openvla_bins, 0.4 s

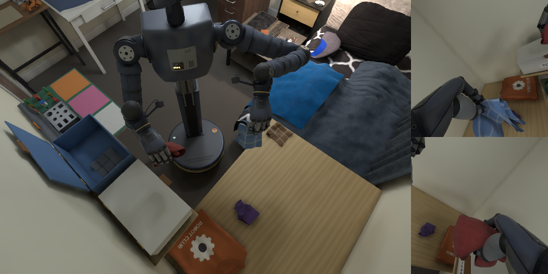R -154 78 867, 25 68 69, 54 50 -68, 18, tips 14 31 125, 21 65 125, 4 64 125, -13 59 122, -28 61 110. L 188 -27 868, -1 72 70, 10 -69 72, 0, tips 15 -37 126, 23 -51 126, 5 -53 127, -12 -45 121, -27 -49 109. Base. Camera 1310, -3 -44 -90

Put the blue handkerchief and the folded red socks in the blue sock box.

128 128 128 128 128 128 40 128 128 128 128 128 128 128 128 128 128 128 128 128 128 128 128 128 128 128 128 128 0 128 128 128 128 128 128 128 128 128 128 128 128 128 128 128 128 128 119
